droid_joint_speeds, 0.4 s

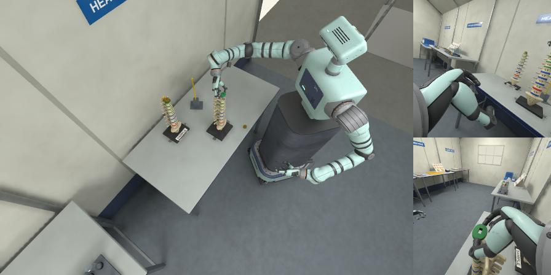R joints 61 49 -30 82 132 -90 35, 527 -132 1106, -42 49 -77, 76 65 0, 21, tips 14 16 91, 14 61 92, 6 37 53. L joints -33 22 9 118 119 -43 -11, 296 269 873, 37 -85 -39, -93 -31 -20, 34, tips 13 -7 93, 13 -72 93, 5 -37 62. Torso joints 287. Base. Camera 771 593 2056, -8 -46 -89, -97 25 -4

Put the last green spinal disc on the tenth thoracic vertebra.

[-0.02, -0.02, -0.02, -0.01, -0.03, 0.00, -0.04, 0.94, 0.000, 0.000, 0.000, 0.000, 0.000, 0.000, 0.000, 0.000, 0.000, 0.00, 0.00, 0.00, 0.00, 0.00, 0.00, 0.00, 0.57, 0.000, 0.000, 0.000, 0.000, 0.000, 0.000, 0.000, 0.000, 0.000, 0.000, 0.000, 0.000, 0.000]
